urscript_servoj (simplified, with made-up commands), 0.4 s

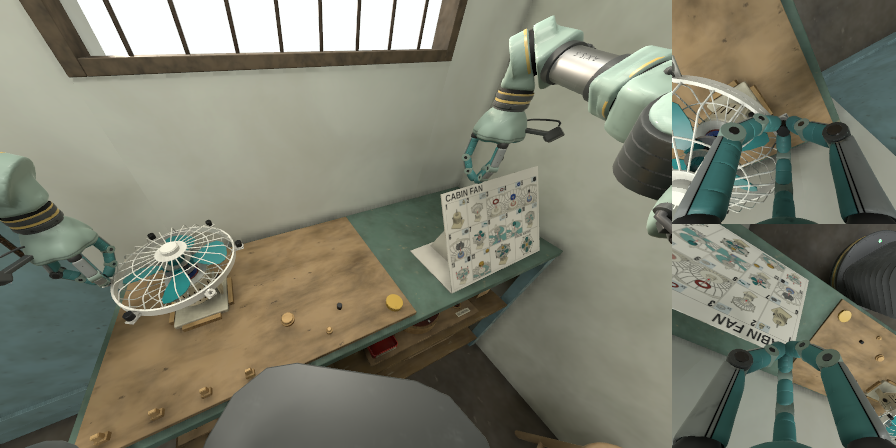R joints 116 19 -117 37 -103 122 32, 640 -262 335, 0 -1 -100, -50 86 0, 0, tips 0 -6 146, 7 5 147, -6 5 147. L joints 117 92 -104 105 -134 129 89, 333 549 199, 0 0 -100, -52 85 0, 9, tips 0 11 146, 11 -6 145, -11 -7 146. Torso joints 349. Base. Camera 110 14 593, 76 10 -64, 13 -99 0
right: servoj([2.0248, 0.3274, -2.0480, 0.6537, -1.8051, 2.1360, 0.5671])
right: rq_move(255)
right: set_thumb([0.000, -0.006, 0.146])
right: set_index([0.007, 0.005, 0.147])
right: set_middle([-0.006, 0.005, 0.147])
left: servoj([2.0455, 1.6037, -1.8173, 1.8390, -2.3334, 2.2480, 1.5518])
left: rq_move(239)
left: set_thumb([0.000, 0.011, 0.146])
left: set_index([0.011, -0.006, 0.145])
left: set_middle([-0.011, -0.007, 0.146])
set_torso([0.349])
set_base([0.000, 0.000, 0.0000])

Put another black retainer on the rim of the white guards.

right: set_thumb([0.000, -0.002, 0.144])
right: set_index([0.002, 0.002, 0.144])
right: set_middle([-0.001, 0.003, 0.144])
left: servoj([2.0425, 1.6049, -1.8195, 1.8405, -2.3293, 2.2395, 1.5567])
left: rq_move(255)
left: set_thumb([0.001, 0.001, 0.141])
left: set_index([-0.003, 0.000, 0.138])
left: set_middle([0.006, 0.002, 0.136])
set_base([0.000, 0.000, 0.0001])
